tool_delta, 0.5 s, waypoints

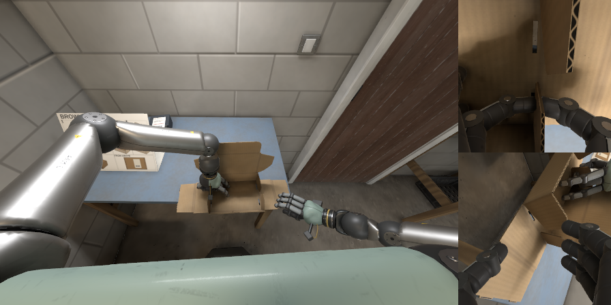R 224 634 213, -71 55 43, -48 -83 28, 61, tips 0 -40 145, 23 38 147, 0 38 146, -23 38 147. L -87 688 309, -6 100 -2, -100 -6 -1, 0, tips 0 11 129, 23 -80 144, 0 -5 130, -23 -84 142. Base. Head -3 52. Camera 707, 0 79 62, 100 0 0

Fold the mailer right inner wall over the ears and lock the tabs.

R499497498501497501501t500499501i500502500m500500500r500502500 L499500513491499497500t500490495i500502501m500516489r500505503 B500500500 E499499
